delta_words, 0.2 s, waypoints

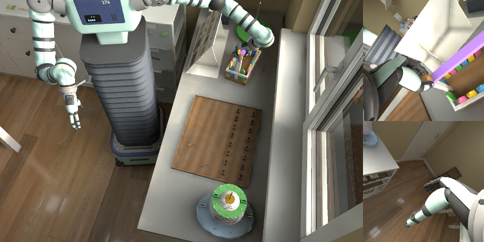R -449 1040 662, 0 100 0, 5 0 -100, 81, tips 13 -10 103, 18 89 104, 3 90 105. L 281 1202 1130, 0 100 0, 92 0 -40, 20, tips 17 -24 104, 18 -56 105, 3 -56 105. Base. Camera 1405, -2 85 52, 100 3 0

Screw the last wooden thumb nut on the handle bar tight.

R right 0t500500500 L right 0 tipaway 0 close 13t500501500i500499500m500499500 B500500500
